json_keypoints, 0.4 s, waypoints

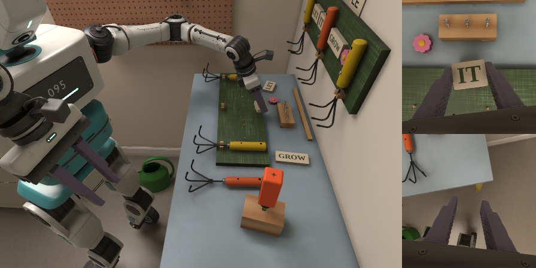R 376 -136 1134, 32 11 -94, 5 -99 -10, 40. L 543 481 936, 36 20 -91, 49 -87 0, 55. Base. Camera 676 -282 1545, -33 62 -71, 90 43 -5
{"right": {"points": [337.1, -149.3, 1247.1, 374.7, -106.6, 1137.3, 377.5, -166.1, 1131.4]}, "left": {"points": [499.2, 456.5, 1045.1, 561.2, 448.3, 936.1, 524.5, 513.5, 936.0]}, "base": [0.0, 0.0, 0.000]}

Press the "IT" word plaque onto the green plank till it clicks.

{"right": {"points": [337.0, -149.3, 1247.1, 374.7, -106.7, 1137.2, 377.5, -166.2, 1131.4]}, "left": {"points": [422.1, 517.3, 1038.1, 480.6, 507.0, 929.0, 455.5, 566.7, 929.1]}}
